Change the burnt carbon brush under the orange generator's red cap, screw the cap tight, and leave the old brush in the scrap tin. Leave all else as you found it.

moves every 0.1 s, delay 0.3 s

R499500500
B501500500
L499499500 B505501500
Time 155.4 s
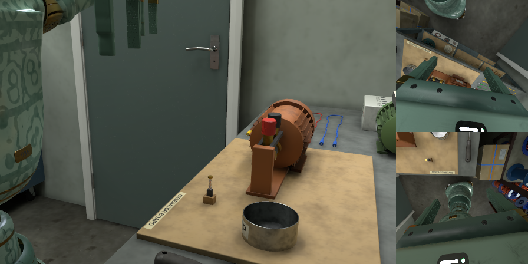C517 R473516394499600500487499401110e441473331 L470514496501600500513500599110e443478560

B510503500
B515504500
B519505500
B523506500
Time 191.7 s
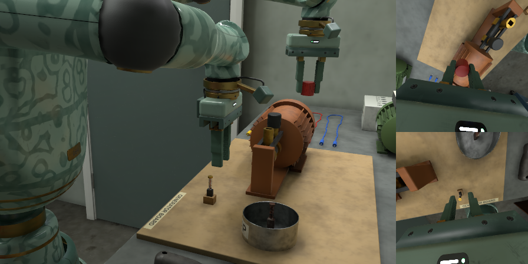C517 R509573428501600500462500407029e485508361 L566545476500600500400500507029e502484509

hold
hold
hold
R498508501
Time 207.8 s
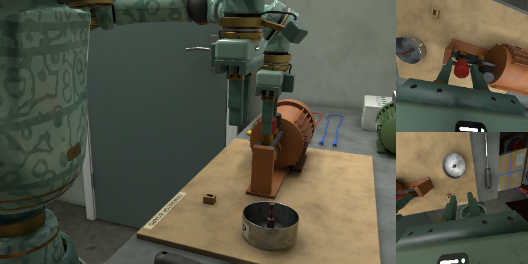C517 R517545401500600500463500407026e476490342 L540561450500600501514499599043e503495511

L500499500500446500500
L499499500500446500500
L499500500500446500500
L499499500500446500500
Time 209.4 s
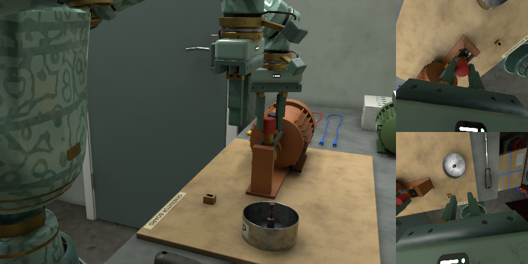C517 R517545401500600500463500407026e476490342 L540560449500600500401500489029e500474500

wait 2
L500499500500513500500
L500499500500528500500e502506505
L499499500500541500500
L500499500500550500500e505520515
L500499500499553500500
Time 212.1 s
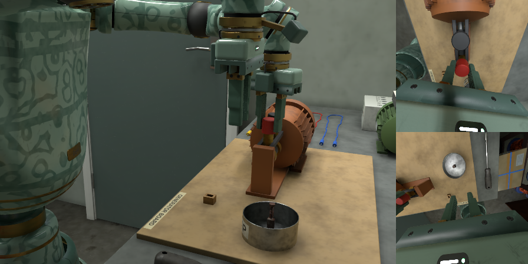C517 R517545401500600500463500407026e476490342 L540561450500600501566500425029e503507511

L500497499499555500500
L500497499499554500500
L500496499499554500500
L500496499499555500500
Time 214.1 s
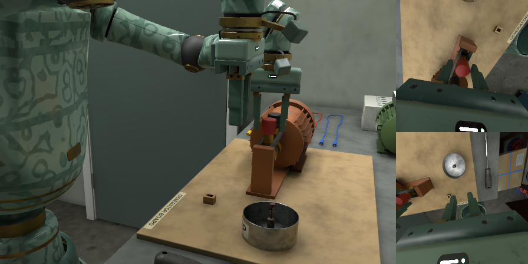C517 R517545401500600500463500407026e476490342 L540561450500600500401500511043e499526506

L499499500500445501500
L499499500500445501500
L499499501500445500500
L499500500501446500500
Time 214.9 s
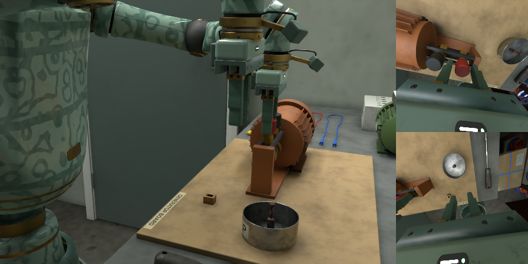C517 R517545401500600500463500407026e476490342 L540561450500600500485500401043e502516510

L499499500501446500500
L499499500500446500500
L499500500500446501500
L499500500500445501500
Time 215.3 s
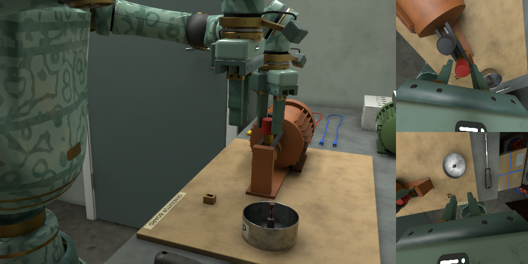C517 R517545401500600500463500407026e476490342 L540561450500600501560500420043e503511511

L500499500500446500500
L499499500500446500500
L499499500500446501500
L499499500500446501500
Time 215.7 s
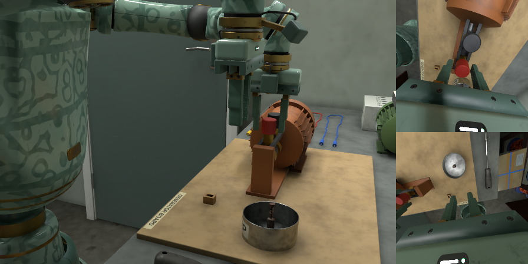C517 R517545401500600500463500407026e476490342 L540561450500600500599500486043e503506512

L500499500501446500500
L500499500501446500500
L499500500500445500500
L499500500500445500500
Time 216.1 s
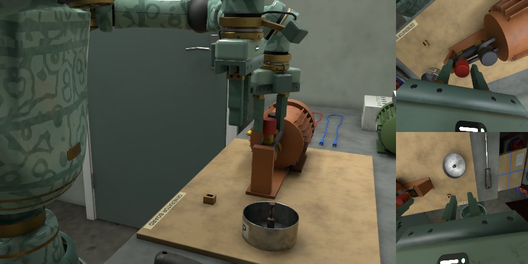C517 R517545401500600500463500407026e476490342 L540561450500600500580500560043e503501512

L499499501500445501500
L499499500500446501500
L499499500501446500500
L500499500501445500500
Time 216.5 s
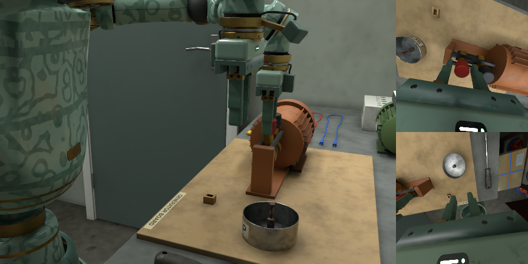C517 R517545401500600500463500407026e476490342 L540561450500600500513500599043e503495511

L500499500500445500500
L499500500500446500500
L499500500500446500500
L499499500500446500500
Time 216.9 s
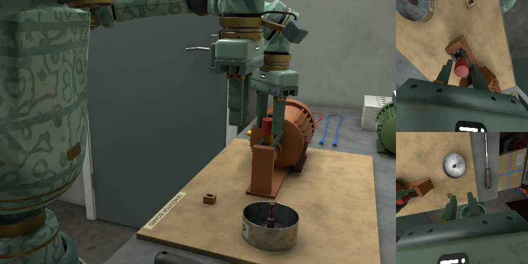C517 R517545401500600500463500407026e476490342 L540561450500600500438500579043e503490509

L499499500501449500500e496478489
L499498500501461500500e494468479
L501496500500474500500
L501496500500487500500
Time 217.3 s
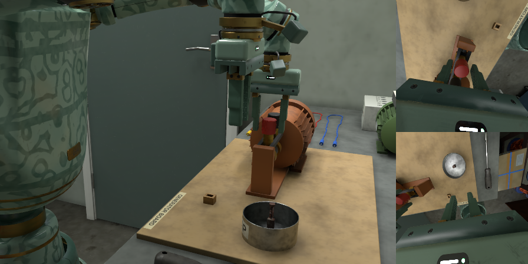C517 R517545401500600500463500407026e476490342 L540561450500600500401500513043e502483506

hold
L499499500500500500500
L500499500500500500460
L500499500500500500460
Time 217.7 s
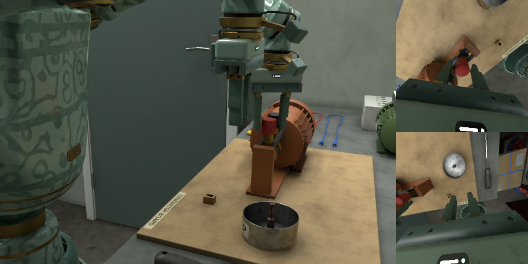C517 R517545401500600500463500407026e476490342 L540560449500600500401500489043e500474500

L500500500500500500470
hold
hold
hold
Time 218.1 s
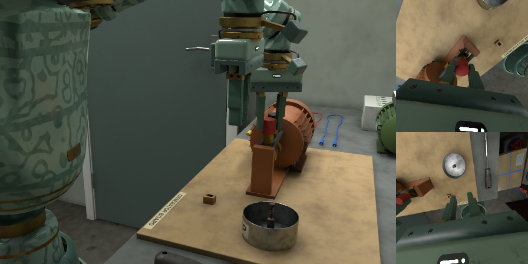C517 R517545401500600500463500407026e476490342 L540560449500600500401500489029e500474500

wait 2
L500500500500514500500e500501502
L500500500500530500500
L499500500499544500500
L500499500499553500500e506522517
L500499500499557500500
L500499500499556500500
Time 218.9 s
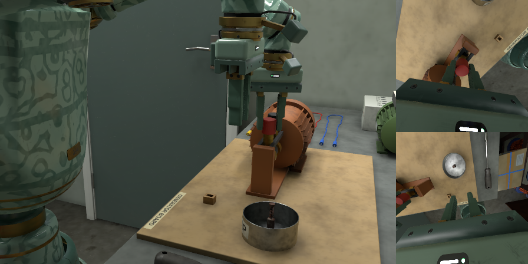C517 R517545401500600500463500407026e476490342 L540560449500600501401500517029e500477502

L500499499499557500500
L500499499499558500500
L500499499499557501500
L500499499499557501500
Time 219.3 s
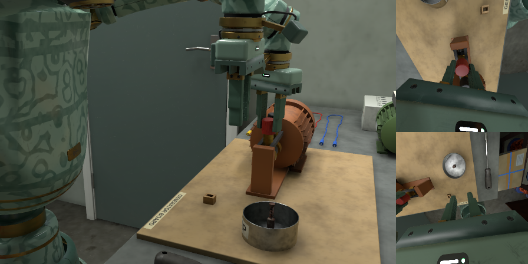C517 R517545401500600500463500407026e476490342 L540560450500600501444499583029e502485507

L500498499499557501500
L500498499498557500500e501512505
L500498499498557500500
L500498499499558500500
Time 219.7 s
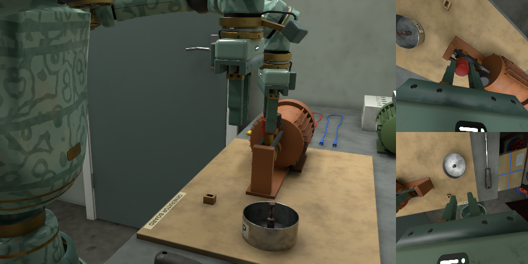C517 R517545401500600500463500407026e476490342 L540561450500600501524499597029e503492509

L500498499499558501500
L500498499499558501500
L500498499499557501500
L500498499499558501500
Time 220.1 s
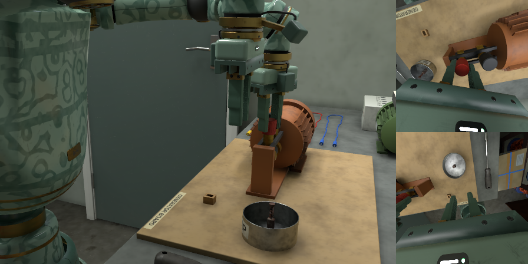C517 R517545401500600500463500407026e476490342 L540561450501600501588499548029e504498511

L500498499499558501500
L500497499499558501500
L500497499499557501500
L500497499499557501500
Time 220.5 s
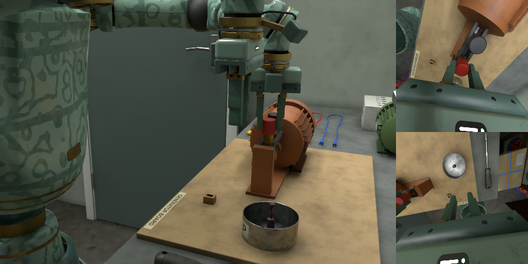C517 R517545401500600500463500407026e476490342 L540561450501600501595500468029e503504511

L500497499499557500500
L500497499499558500500
L500497499499558500500
L500497499499558500500
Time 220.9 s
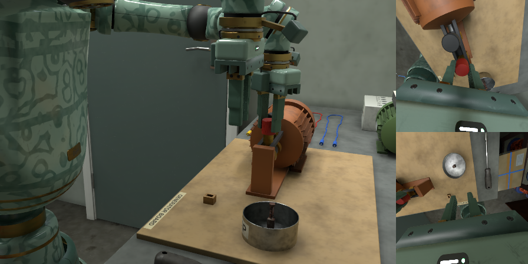C517 R517545401500600500463500407026e476490342 L540561450500600501540501408029e503510511

L500497499499557500500
L500497499499558500500
L500497499499558500500
L500496499499557500500
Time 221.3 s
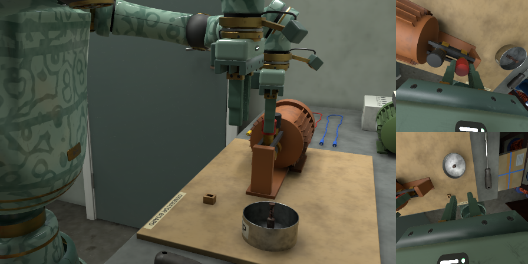C517 R517545401500600500463500407026e476490342 L540561450500600501460501409029e502515510

L500496499499551500500
L500496499499544500500
L500496500499538500500
L500497501499532500500
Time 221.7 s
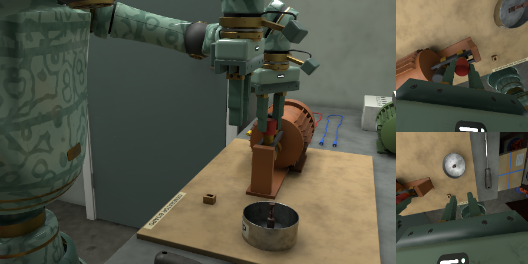C517 R517545401500600500463500407026e476490342 L540561450500600501406501466029e501520508

L500499501500526500500
L500501501500520500500e495515492
L500501501500512500500
Le497510495
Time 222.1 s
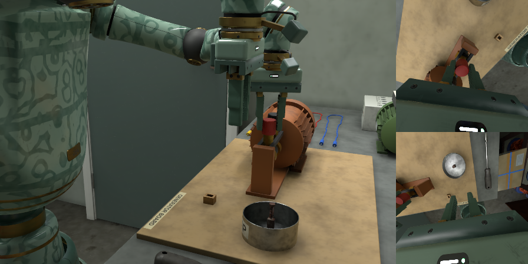C517 R517545401500600500463500407026e476490342 L540561450500600500401500515030e500523507

L500501500500502500500
hold
L500501500500501500517
hold
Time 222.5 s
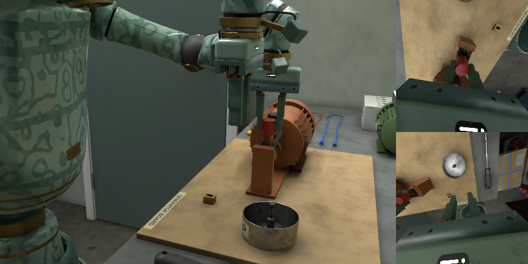C517 R517545401500600500463500407026e476490342 L540561450500600500404500529029e499528505

hold
hold
L498497499
L499487500
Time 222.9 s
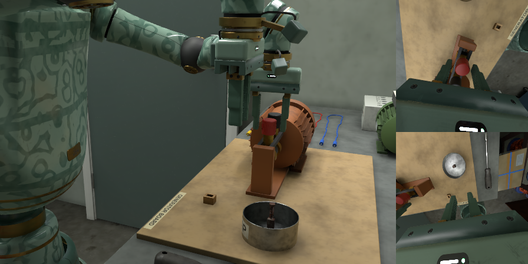C517 R517545401500600500463500407026e476490342 L540561450500600500404500529046e499528505

L499475501
L496463504500497500500
L493458508501493500500
L489462513501488500500
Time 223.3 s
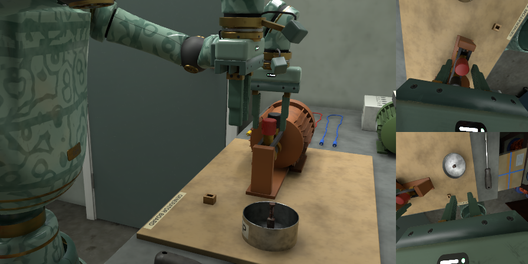C517 R517545401500600500463500407026e476490342 L540558450500600500404500530046e500524506

L487471517500485501500
L487480517500486501500
L489485514500488501500
L493492507
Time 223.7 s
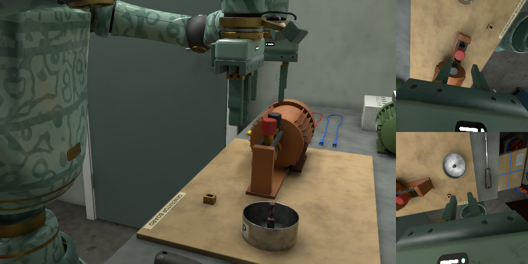C517 R517545401500600500463500407026e476490342 L537542454501600500402501518046e502510514

L498497503500497500500
hold
hold
hold
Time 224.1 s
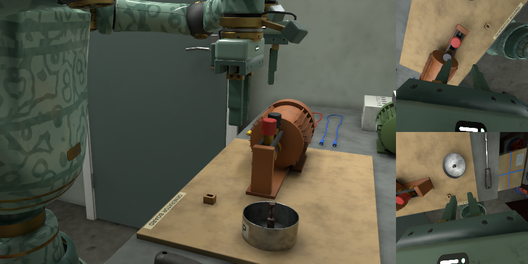C517 R517545401500600500463500407026e476490342 L533537458500600500400500504046e502506519

hold
hold
hold
hold
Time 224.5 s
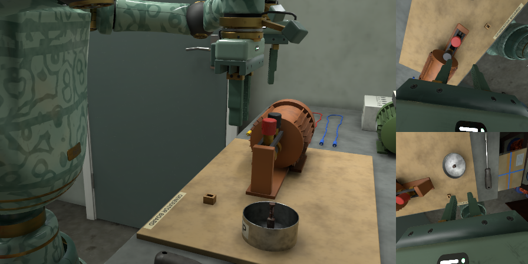C517 R517545401500600500463500407026e476490342 L534538458500600500400500503046e502506519

hold
hold
hold
L499499500
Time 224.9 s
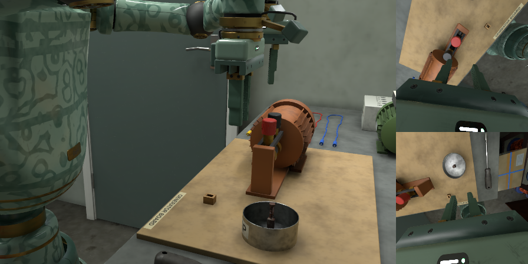C517 R517545401500600500463500407026e476490342 L534538458500600500400500504046e502506519

hold
hold
hold
hold
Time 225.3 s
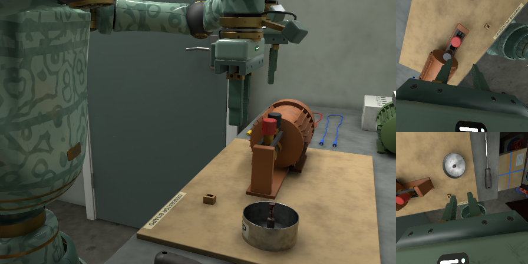C517 R517545401500600500463500407026e476490342 L534538458500600500400500504046e502506519

done
